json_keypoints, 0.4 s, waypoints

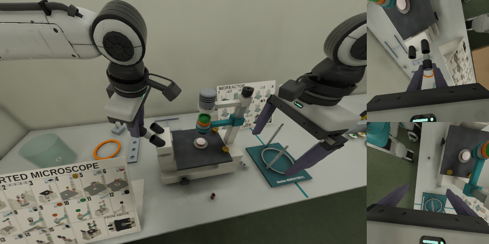R 370 -240 1076, 0 0 -100, 98 21 0, 126. L 416 155 1096, 23 23 -94, -97 10 -21, 30. Base. Head 2 42. Camera 154 3 1364, 74 3 -67, 4 -100 0
{"right": {"points": [369.7, -240.5, 1196.0, 298.8, -255.9, 1075.8, 441.2, -224.9, 1076.2]}, "left": {"points": [388.5, 127.0, 1209.1, 391.5, 157.8, 1090.5, 440.2, 152.6, 1100.9]}, "base": [0.0, 0.0, 0.000], "head": [0.038, 0.735]}

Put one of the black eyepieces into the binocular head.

{"right": {"points": [369.4, -239.4, 1195.9, 298.6, -255.1, 1075.7, 441.0, -224.2, 1076.1]}, "left": {"points": [388.5, 125.0, 1207.1, 395.9, 155.3, 1089.4, 436.1, 151.0, 1098.0]}, "base": [0.1, 0.0, 0.000]}
